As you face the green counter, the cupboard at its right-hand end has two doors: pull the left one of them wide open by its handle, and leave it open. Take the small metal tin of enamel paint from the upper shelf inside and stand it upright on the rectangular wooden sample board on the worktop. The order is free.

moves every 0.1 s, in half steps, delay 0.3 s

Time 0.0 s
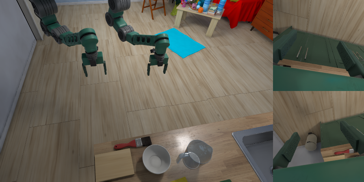C549 R444675429500600500598500521104e382646492 L541692453500600500598500521104e487659524

hold
B501505504
B503518515
B505534528
B507547539
B508553544
B507551543
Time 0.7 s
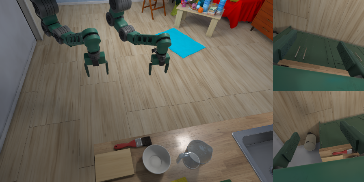C549 R454675431500600500597500524104e390646491 L550692458500600500597500524104e493659527

B506542535
B504526522
hold
hold
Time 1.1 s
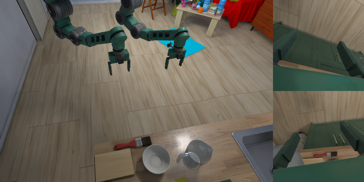C549 R487675438500600500593500536104e415646490 L579692476500600500593500536104e513659538

hold
hold
hold
hold
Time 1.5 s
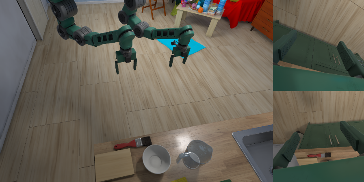C549 R489675439500600500593500537104e418646490 L581692478500600500593500537104e515659539

hold
R500502500 L500502500
R500508500e500508500 L500508500e500508500
R500518500e500518500 L500518500e500518500
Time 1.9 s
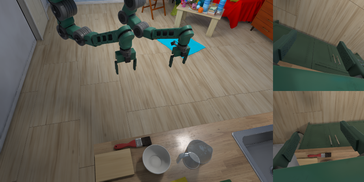C549 R490675439500600500593500537104e418646490 L581692478500600500593500537104e515659539

R500528500e500528500 L500526500e500528500
R500534500e500534500 L500534500e500534500
R500540500e500540500 L500542500e500540500
R500548500e500548500 L500550500e500548500
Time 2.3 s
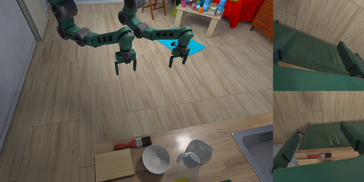C549 R490678439500600500593500537104e418649490 L582695478500600500593500537104e515661539

R500556500e500554500 L500556500e500554500
R500560500e500558500 L500560500e500558500
R500556500e500556500 L500556500e500554500
R500554500e500554500 L500554500e500552500
